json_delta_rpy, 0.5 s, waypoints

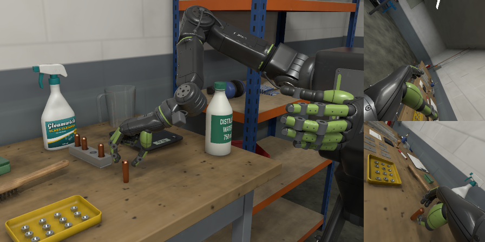R 503 -408 64, 22 -22 -95, 68 -66 31, 29, tips 15 26 124, 24 70 125, 6 69 125, -10 40 66, -21 39 59. L 476 4 288, 56 -82 15, -83 -55 5, 96, tips 15 12 123, 21 -106 124, 4 -106 125, -13 -107 122, -28 -104 102. Camera 941 250 414, -66 -69 -30, -72 69 0

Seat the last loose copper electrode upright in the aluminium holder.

{"right": {"position": {"x": 0.4, "y": -0.5, "z": -13.0}, "rotation": {"roll": 0.2, "pitch": 0.1, "yaw": -0.1}, "grip": 0.27, "thumb": {"thumb_x": -0.1, "thumb_y": 0.1, "thumb_z": -0.1}, "index": {"index_x": 0.0, "index_y": -0.6, "index_z": 0.0}, "middle": {"middle_x": -0.3, "middle_y": -1.3, "middle_z": 0.0}, "ring": {"ring_x": 0.0, "ring_y": -0.1, "ring_z": 0.4}, "little": {"little_x": -0.3, "little_y": -0.5, "little_z": 0.4}}, "left": {"position": {"x": -0.4, "y": 0.1, "z": 0.2}, "rotation": {"roll": -0.1, "pitch": -0.1, "yaw": 0.0}}}
